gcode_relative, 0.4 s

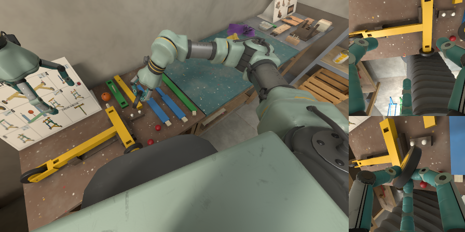R 487 -25 207, 11 51 -85, -51 -71 -49, 14, tips 0 -19 146, 10 9 144, -10 9 144. L 456 220 349, 0 0 -100, 60 -80 0, 104, tips 0 61 147, 52 -30 147, -52 -30 147. Base. Camera 90 -24 649, 48 -19 -86, -37 -93 0

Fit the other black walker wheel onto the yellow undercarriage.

T1 G91 G1 X0.1 Y-0.4 Z-0.1 A0.0 B0.0 C0.0 S0.1
T2 G91 G1 X0.0 Y-0.8 Z0.2 A0.0 B0.0 C0.0 S105.2
M100 (base) -0.1 0.1 4.2
